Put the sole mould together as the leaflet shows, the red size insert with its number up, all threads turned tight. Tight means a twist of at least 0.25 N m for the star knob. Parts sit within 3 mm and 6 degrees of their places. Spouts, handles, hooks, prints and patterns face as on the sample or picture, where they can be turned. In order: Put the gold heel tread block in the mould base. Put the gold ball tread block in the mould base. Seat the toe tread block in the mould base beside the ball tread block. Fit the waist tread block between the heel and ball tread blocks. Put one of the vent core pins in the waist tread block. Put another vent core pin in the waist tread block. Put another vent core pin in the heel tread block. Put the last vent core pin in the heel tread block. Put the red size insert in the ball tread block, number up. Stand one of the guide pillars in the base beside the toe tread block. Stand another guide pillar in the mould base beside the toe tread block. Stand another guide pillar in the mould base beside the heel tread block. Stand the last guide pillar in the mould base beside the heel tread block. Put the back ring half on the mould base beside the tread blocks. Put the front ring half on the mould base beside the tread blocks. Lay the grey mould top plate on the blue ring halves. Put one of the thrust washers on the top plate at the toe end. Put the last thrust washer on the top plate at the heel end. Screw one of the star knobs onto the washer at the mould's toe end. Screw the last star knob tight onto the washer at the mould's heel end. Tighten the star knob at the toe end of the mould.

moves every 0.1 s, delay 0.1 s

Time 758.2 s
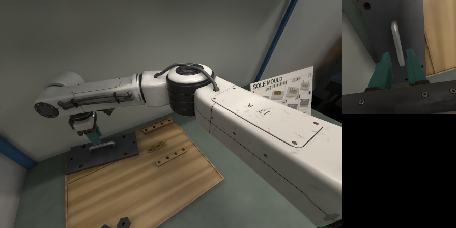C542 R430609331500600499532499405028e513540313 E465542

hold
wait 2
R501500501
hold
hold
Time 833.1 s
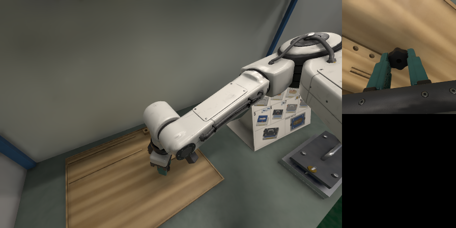C542 R500616307500600499470499405031e576529323 E465542

R559494524501489500500e555478478
R561494520500487499500e553478474
R562493517500485499500e553479469
R563494513500484500500e550480464
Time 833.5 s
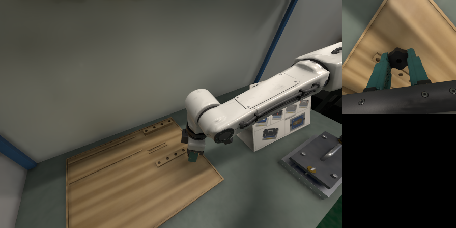C542 R526614317500600500487500401031e601520314 E465542

R563493511500483500500e546477461
R564494508500481499500e539477460
R564494505500478499500
R564494502500476500500e540491451
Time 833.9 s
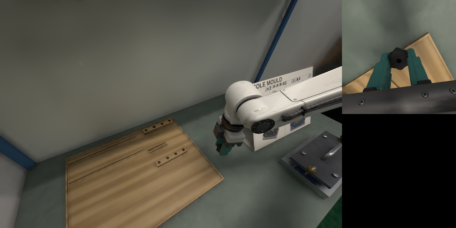C542 R553611321500600500514500401031e621510297 E465542

R564494498500473500500e538496448
R564494494500470500500e535502445
R563494489500467499500e529498445
R562495484500465500500e524498443
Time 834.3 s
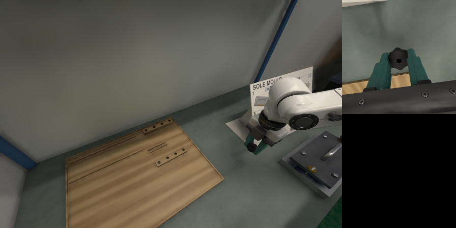C542 R584608319500600500558500418031e641508269 E465542

R561494480500463500500e520497440
R560495478500461500500
R558495476500461499500
R555495476500462499500
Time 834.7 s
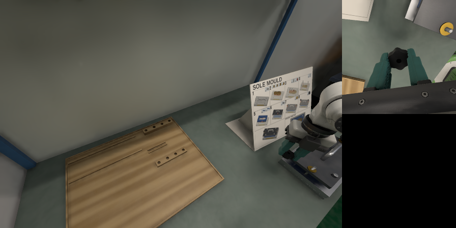C542 R607606311499600500589500455031e646506250 E465542

R546496478500466500500e504500456
R536497482500473500500e504508463
R523498488500482500500
R513499493500489500500
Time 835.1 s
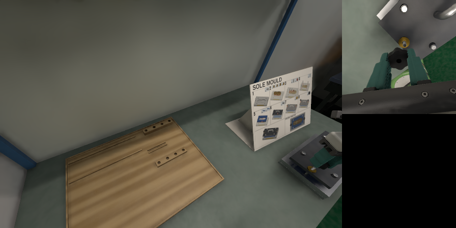C542 R625605302499600500600501498031e648505231 E465542

R506499497
hold
hold
hold
R499504504
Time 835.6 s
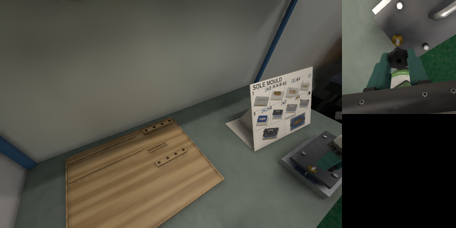C542 R628605301500600500600500504031e648504228 E465542

R499509508
R499511508
R499510506
R500508504
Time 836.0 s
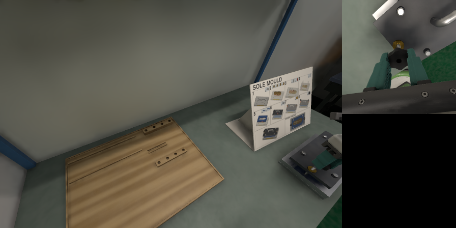C542 R627608303499600500600501504031e649507231 E465542

R500507501500500499500
R500506500
R500506500
R500506500
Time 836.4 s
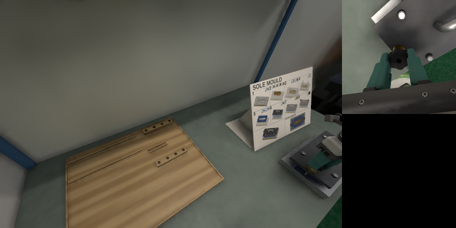C542 R627611304500600500600500504031e649510233 E465542

R499505500
hold
hold
R500501500500523500500
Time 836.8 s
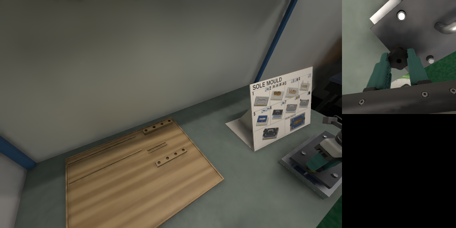C542 R627613304500600500600500504031e650512233 E465542

R500501501500546500500e501505499
R500501501500555500500
R499501501501556500500
R500501501501556500500
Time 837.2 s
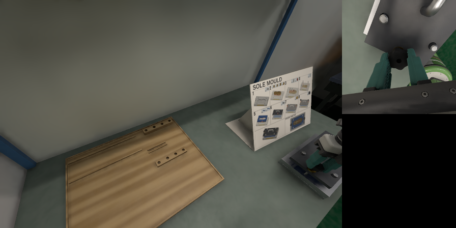C542 R627613304500600500589500454031e650513232 E465542

R500501501500556500500
R500501501500557500500e502508496
R500501501501557500500
R500501501500556500500
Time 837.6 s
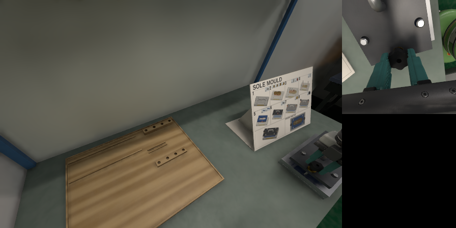C542 R627613305500600500526500403031e651518230 E465542

R500501500500556500500e501509496
R500501500500557499500
R500501500500557500500
R500501500500556500500
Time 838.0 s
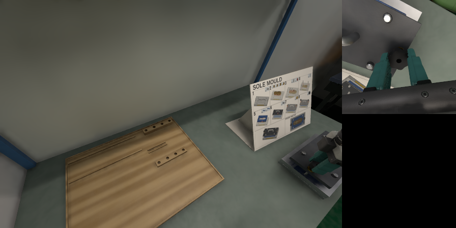C542 R627613305500600500446500416031e651521229 E465542

R500501500500556499500e501509497
R500501500500557500500
R500501500500557500500
R500501500500556499500e500513498
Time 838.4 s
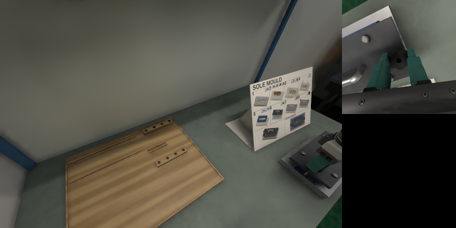C542 R627613305500600500402500483031e652526227 E465542

R499501500500556500500
R499501500500556500500e501511497
R499501500500556500500
R499501500500556500500
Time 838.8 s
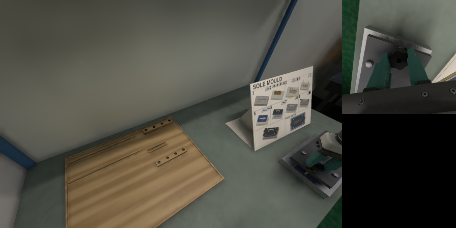C542 R627613305500600500420500561031e652531225 E465542

R499501500500556500500e499513499
R499501500500556500500
R499501500500557500500e499514499
R499501500500557500500
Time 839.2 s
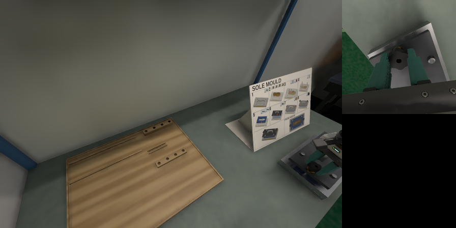C542 R628615305500600500490500600031e651538224 E465542

R499501500500552500513e499513498
R499501501500533500500
R499501501500513500500
hold
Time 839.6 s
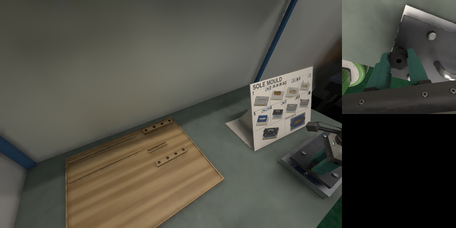C542 R628613305500600500556500583031e651541223 E465542

hold
hold
R500500499500496500500
R500500499500476500500
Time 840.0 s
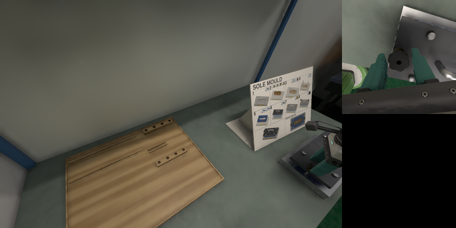C542 R627613305500600500558500581044e651542223 E465542

R500499500500454500500e501488503
R500499500500443500500
R500500500500441500500e501485505
R500500500500441500500
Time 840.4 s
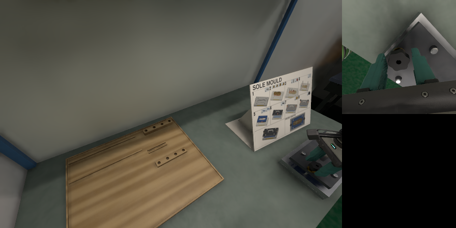C542 R627614305500600500506500600044e651538224 E465542

R500499500500442500500
R500499500500442500500e501485504
R500500500499441500500
R500500500499441500500
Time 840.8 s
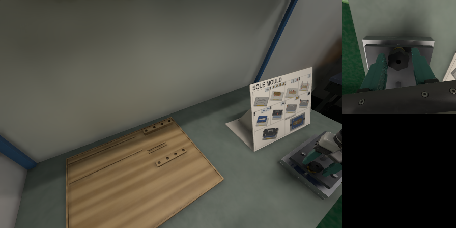C542 R627614305500600500427500569044e652533225 E465542

R500500500500441500500
R500500500500441500500e500487503
R500500500500441500500
R500499500500441500500
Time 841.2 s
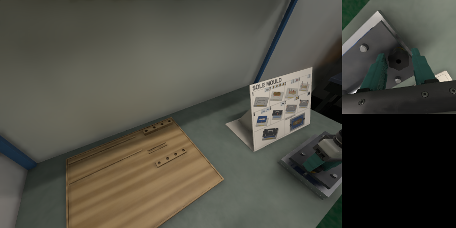C542 R627614305500600500401500488044e652527227 E465542

R500499499500442500500e499488503
R500500499500442500500
R500500500500441500500
R500499500500441500500e498488507
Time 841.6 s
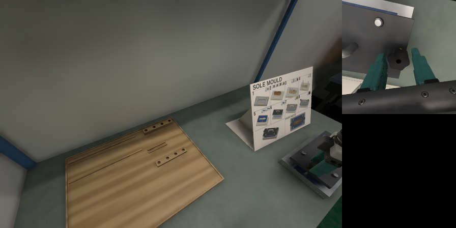C542 R627613305500600500445500417044e651522228 E465542

R500500500500441500500
R500500500500441500500
R500499500500441500500
R500499500500442500500e498489506
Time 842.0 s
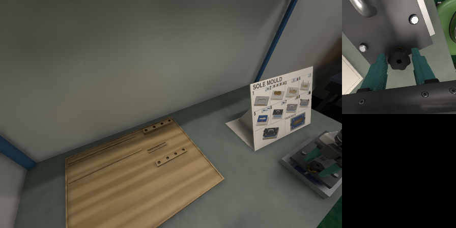C542 R627613305500600500529500404044e651517230 E465542

R500500500500442500500
R500500500500441500500
R500499500500445500460
R500499500500465500460
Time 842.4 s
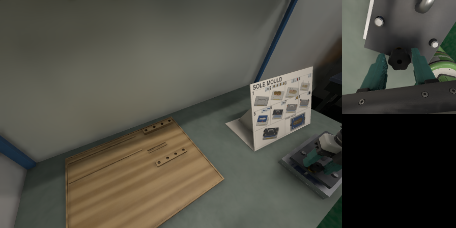C542 R627613305500600500592500460044e650514232 E465542

R500500500500487500460
R500500500500498500460
hold
hold
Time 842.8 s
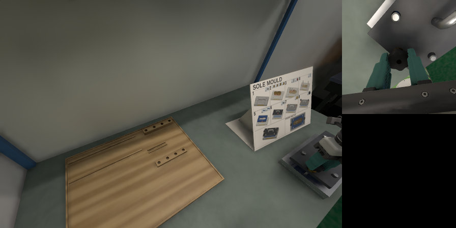C542 R627613305500600500600500491031e650513233 E465542

R499500500500504500500
R499500500500525500500e500500501
R499500500500546500500
R499500500500557500500
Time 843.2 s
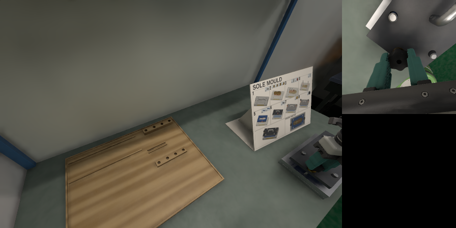C542 R627613305500600500597500476031e650513233 E465542

R499500500500559500500
R499500500500560500500
R499500500500560500500e501507497
R499500500500560500500
